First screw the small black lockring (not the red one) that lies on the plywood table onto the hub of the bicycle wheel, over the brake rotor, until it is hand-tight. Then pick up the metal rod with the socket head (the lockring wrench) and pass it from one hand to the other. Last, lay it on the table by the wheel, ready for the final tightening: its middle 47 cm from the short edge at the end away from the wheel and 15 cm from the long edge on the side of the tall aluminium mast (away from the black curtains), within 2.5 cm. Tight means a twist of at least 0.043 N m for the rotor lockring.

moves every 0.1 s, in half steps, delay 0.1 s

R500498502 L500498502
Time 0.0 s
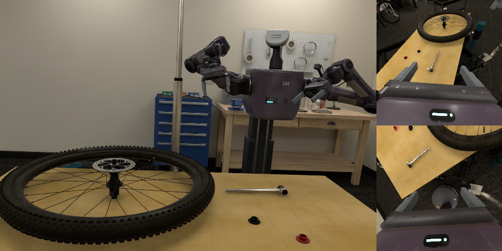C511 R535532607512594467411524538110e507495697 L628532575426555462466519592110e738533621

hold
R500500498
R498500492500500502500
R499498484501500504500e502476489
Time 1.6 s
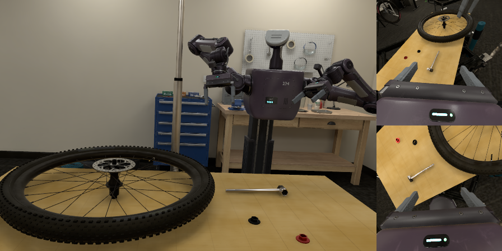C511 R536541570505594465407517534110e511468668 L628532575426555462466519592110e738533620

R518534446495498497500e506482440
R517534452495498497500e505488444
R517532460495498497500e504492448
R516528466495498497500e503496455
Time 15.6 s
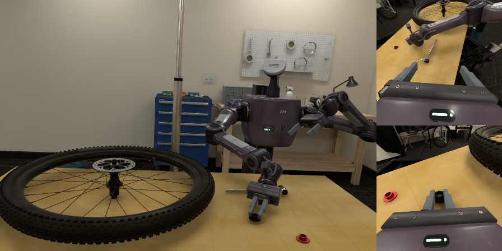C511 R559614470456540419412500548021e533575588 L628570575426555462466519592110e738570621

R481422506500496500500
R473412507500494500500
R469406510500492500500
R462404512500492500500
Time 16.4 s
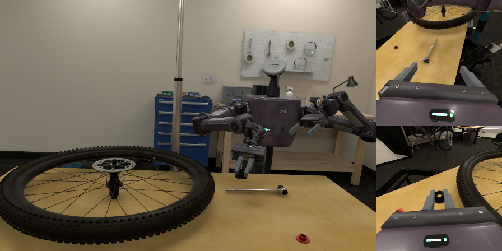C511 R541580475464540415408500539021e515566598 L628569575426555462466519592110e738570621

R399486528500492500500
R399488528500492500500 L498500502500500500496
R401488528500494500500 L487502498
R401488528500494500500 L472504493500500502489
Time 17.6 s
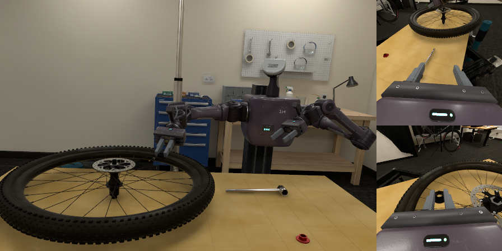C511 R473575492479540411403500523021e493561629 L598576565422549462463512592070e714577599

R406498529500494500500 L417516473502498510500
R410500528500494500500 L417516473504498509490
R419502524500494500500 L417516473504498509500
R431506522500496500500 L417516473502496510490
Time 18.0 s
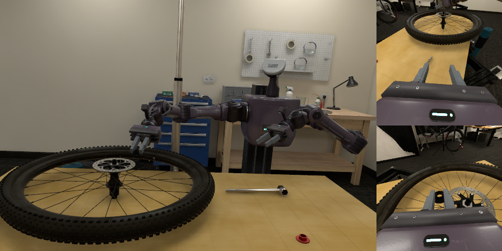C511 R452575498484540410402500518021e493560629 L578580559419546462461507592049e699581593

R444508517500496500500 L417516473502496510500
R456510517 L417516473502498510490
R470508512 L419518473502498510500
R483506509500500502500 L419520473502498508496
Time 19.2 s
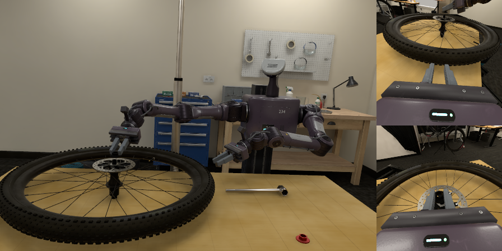C511 R438579501486540410401499515021e495559623 L531599541416538461458500591025e661583592

L493504497
L500500500
hold
hold
hold
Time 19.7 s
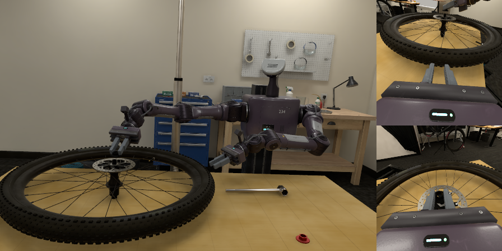C511 R438579501486540410401499515021e495559623 L529600540416538461458500591025e659583592

hold
hold
R505498505 L503496506
hold
R505498505
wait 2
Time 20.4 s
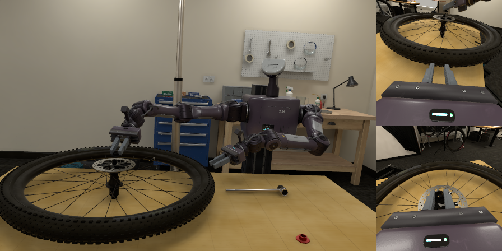C511 R438579501486540410401499515021e495559624 L529600540416538461458500591025e659583592

R501502504 L500498500
R498506502 L496500499
R498510502 L494500499
R500512502 L494500499
R503512504 L496500499
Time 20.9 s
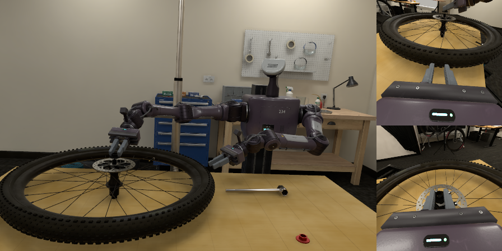C511 R437581501486540410401500515021e496559622 L527600539416538461458500591025e657583592

R505510505 L496500499
L495500497
L494500499
L494500499
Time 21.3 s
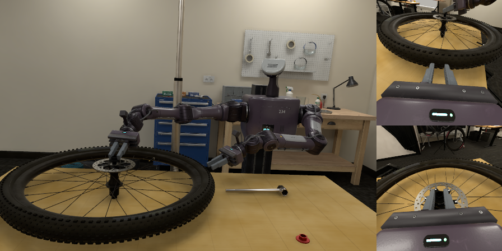C511 R437583501486540410401499515021e496560623 L526601538416538461458500591025e655582593

L495500497
L495500497
L496500499
hold
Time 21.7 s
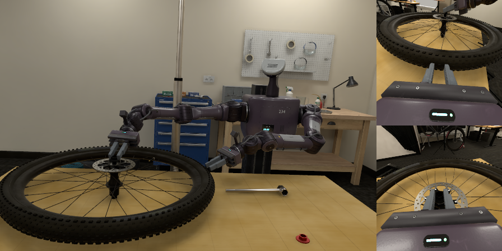C511 R437583501486540410401499515021e496560623 L524601537416538461458500591025e653581593

L502498502
L502498502
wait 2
R503500504 L498498502
R503502504 L496500503
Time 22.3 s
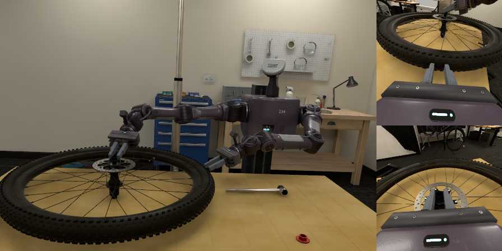C511 R437583501486540410401499515021e496560622 L523601537416538461458500591025e652581593

R505504503 L496500501
R505506505 L498500500
R505506505 L498498500
R505506505 L498498502
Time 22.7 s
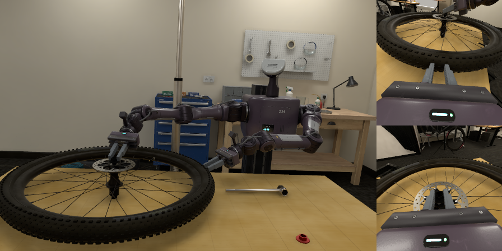C511 R436584501486540410401499515021e496560622 L522602537416538461458500591025e651581594

R505506503 L498500502
R503506504
L500500500
R505502505
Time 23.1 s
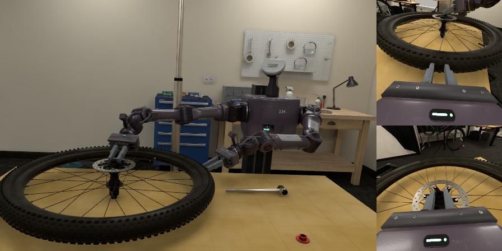C511 R436586501486540409401500515021e496561622 L522602537416538461458500591025e651581594

R505502503500498500500
hold
hold
R503502504500522500500
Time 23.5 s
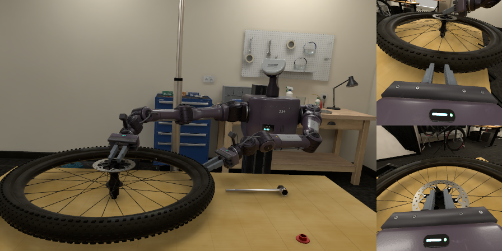C511 R436586501486540409401500515021e496561622 L522602537416538461458500591025e650581594

R503500504500548500500
R501500504500566500500
R501500504500576500500
R501500504500580500500
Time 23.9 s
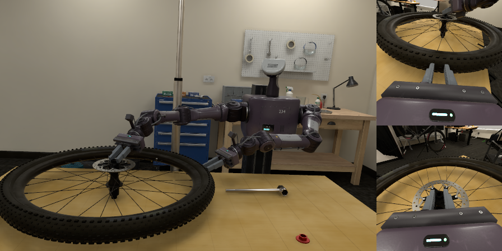C511 R436586501452540422415499552021e494565627 L522602537416538461458500591025e650580594

R503500504500578500500
R503498504498568500500
R503498504498554500510
R503498506500530498500
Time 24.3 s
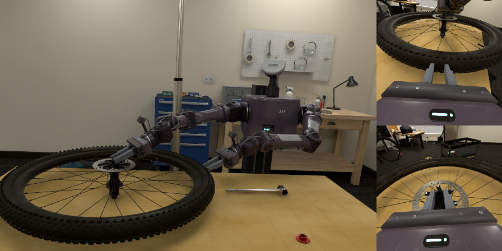C511 R436586502420539455451499587021e501567614 L522602536416538461458500591025e650580594

R505498503500510498500
hold
R505498503 L499500504
hold
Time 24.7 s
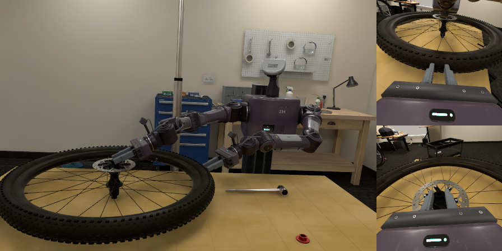C511 R436586502415540466463500593031e506567607 L522602537416538461458500591025e650581594

R501498504500496500500
R500498502500476500500 L500498500
R502498502498454500500
R501498504500436500500
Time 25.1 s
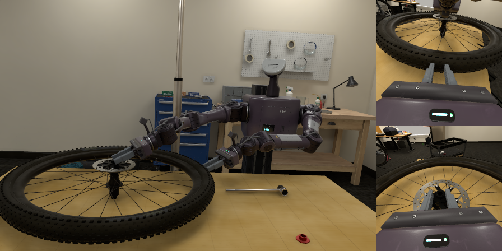C511 R436586501419540456452500588031e500567615 L522602536416538461458500591025e650581594

R502498502500422500500
R506500499500418500500
R508500500502418500500
R506500501502428500500
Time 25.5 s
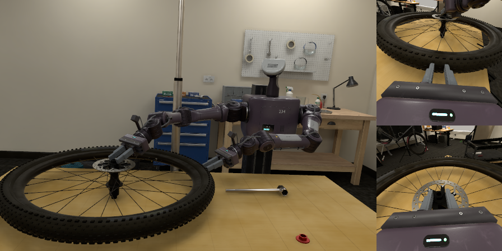C511 R436586501450539423416499554031e494565628 L521602537416538461458500591025e650580594

R507500503500444498469
R509498502500466498500
hold
hold
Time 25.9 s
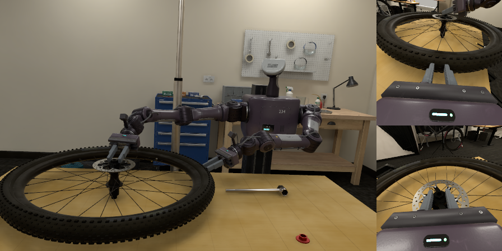C511 R437586501486540410401500515031e496562622 L522602537416538461458500591025e650581594

hold
hold
R505498505500502500500
R503500504500518500500
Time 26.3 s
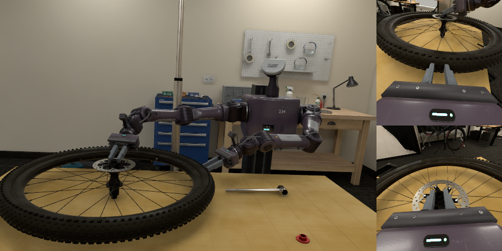C511 R436586501486540410401500515021e496562622 L522602537416538461458500591025e650581594

R503500504500538500500
R501500504500558500500
R501500504500572500500
R501498504498578500500e520510455
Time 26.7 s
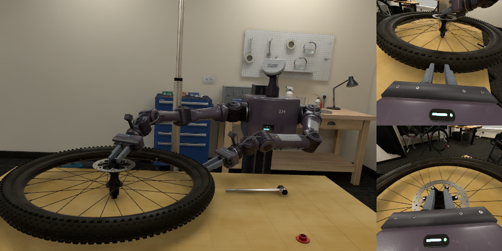C511 R436586501456540420412500548021e494565627 L522602537416538461458500591025e650580594

R501498504498580500500
R503498506498572500500 L500500502
R503498506498560500510
R505498505500538500500
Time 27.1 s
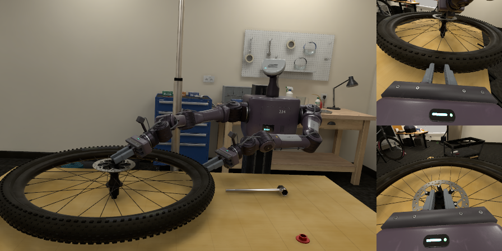C511 R435586502419540456452499588021e503567611 L522602536416538461458500591025e650581594

R505498505500516500500
hold
L498500502
hold
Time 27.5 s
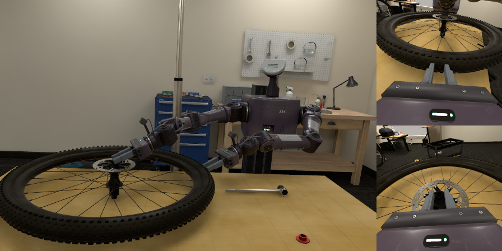C511 R436586502414539466463499593031e505567608 L522602537416538461458500591025e650581594

hold
R500498502500484500500
R500498502500460500500 L500500502
R498498502500440498500
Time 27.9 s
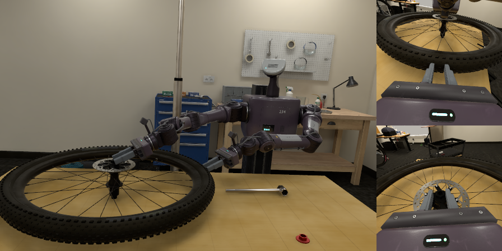C511 R436586501416539462458499591031e504567610 L522602536416537461458500591025e650581594

R502498502500426498500
R506498501500418500500
R506498501500416500500
R507498503502426500500
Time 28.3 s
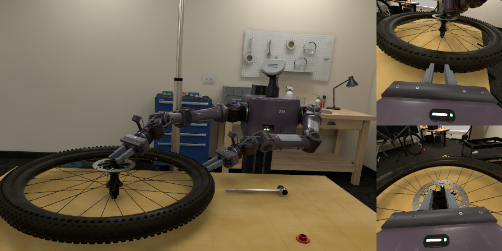C511 R436586501447540425418499558031e494565627 L522602537416538461458500591025e650581594

R505500503500438500469
R507498503498458498500
hold
L500498500
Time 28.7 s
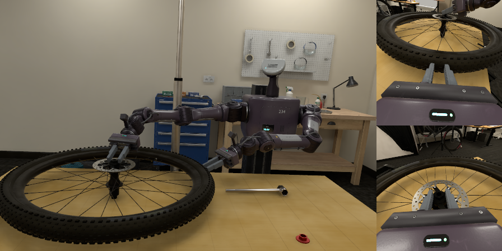C511 R437586501487540409401500515031e496562622 L522602537416538461458500591025e651581594

hold
hold
hold
R505500503500512500500
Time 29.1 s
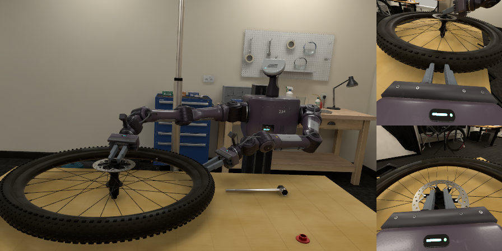C511 R436586501487540409401500515021e496562622 L522602537416538461458500591025e650581594

R503498504500534500500
R501498504500552500500
R501498504500568500500e500506500
R501498504500578500500
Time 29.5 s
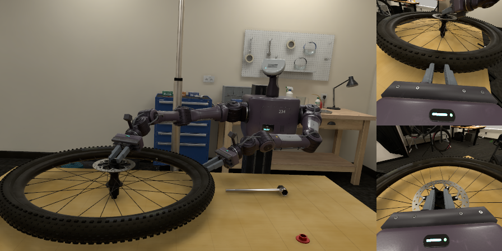C511 R436586501460540418410500544021e494564628 L522602537416538461458500591025e650580594

R501498504500580500500
R503498506500574500500
R503498506498564500500
R505498505498546500510
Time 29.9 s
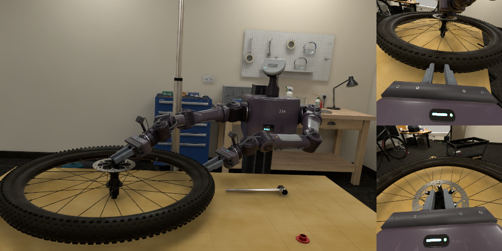C511 R436586501421540454450499586021e502567612 L522602536416538461458500591025e650580594

R505498505500522500500
hold
hold
hold
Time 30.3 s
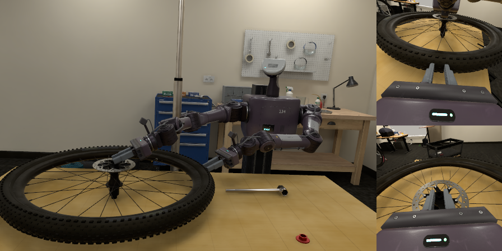C511 R436586502414539466463499593031e505567608 L522602537416538461458500591025e650580594

hold
R502498502500490498500
R502498502500468498500
R498498502498446500500
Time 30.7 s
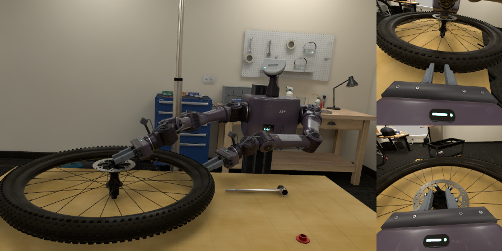C511 R436586501417540461457500590031e502567613 L522602536416538461458500591025e650580594

R500498502500430500500
R504498501502420500500
R506498501500416500500
R506498501500422500500
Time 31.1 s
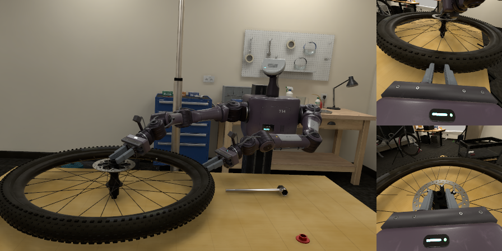C511 R436586501443540428421499562031e494565626 L522602537416538461458500591025e650580594

R505500503500434500500
R507498503500452498469
R507496505500476500500
hold
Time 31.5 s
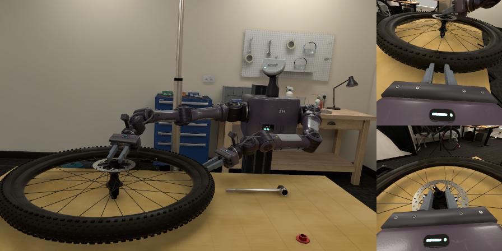C511 R437586501486540409401500515031e496562622 L522602537416538461458500591025e650580594

R501498506
hold
hold
R505500503500508500500
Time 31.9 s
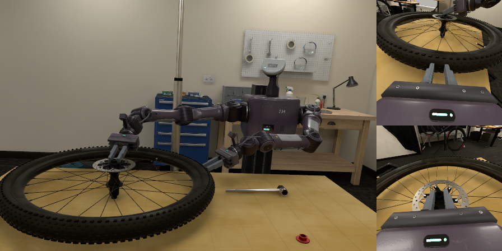C511 R436586501487540409401499514021e496562622 L522602537416538461458500591025e650580594

R503500504500528500500
R503500504500546500500
R501500504500564498500
R501500504500576498500e510510478
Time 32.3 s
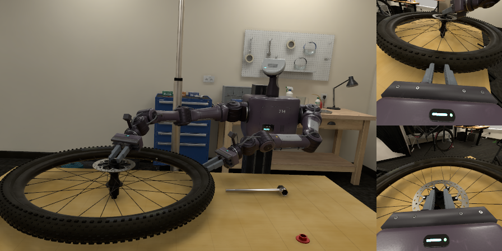C511 R436586501463540416408499540021e493565628 L522602537416538461458500591025e650580594

R501498504498580500500
R503498504498576500500
R503498504498568498500
R503498506498552498510
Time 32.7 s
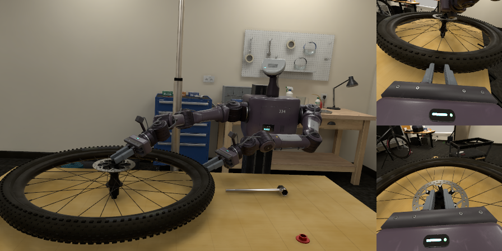C511 R436586501422539451446499584021e501567613 L522602536416538461458500591025e650580594

R505498505498528498500
hold
hold
R505498505500500500500
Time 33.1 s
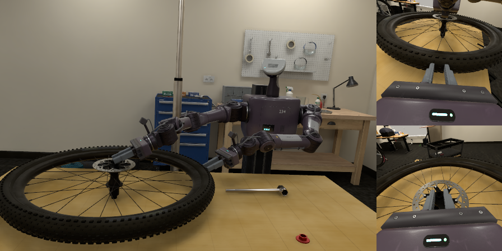C511 R436586502415539466463500593029e505567608 L522602537416538461458500591025e650580594

L500500502
R502498502500496500500
R502498500500476498500
R500498502500452498500
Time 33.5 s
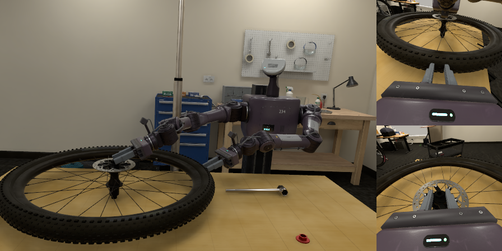C511 R436586502415539465462499592031e505567609 L522602537416538461458500591025e650580594

R499496504498434500500
R503498504500422500500
R506498501502416500500
R506498499500420500500
